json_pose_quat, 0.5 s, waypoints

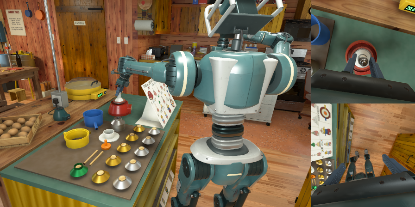R 396 -131 376, 0 0 -100, 0 -100 0, 110. L 614 490 147, 14 33 -93, 91 -41 -1, 38. Base. Camera -680 419 566, 92 -14 -36, -14 -99 3
{"right": {"position": [0.396, -0.131, 0.376], "rotation": [0.000, 1.000, 0.000, 0.000], "gripper": 0.110}, "left": {"position": [0.614, 0.490, 0.147], "rotation": [0.103, -0.827, -0.531, -0.151], "gripper": 0.038}, "base": [0.000, 0.000, 0.000]}

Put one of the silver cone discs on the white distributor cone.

{"right": {"position": [0.396, -0.131, 0.375]}, "left": {"position": [0.582, 0.498, 0.242], "rotation": [0.096, -0.828, -0.532, -0.147], "gripper": 0.078}}
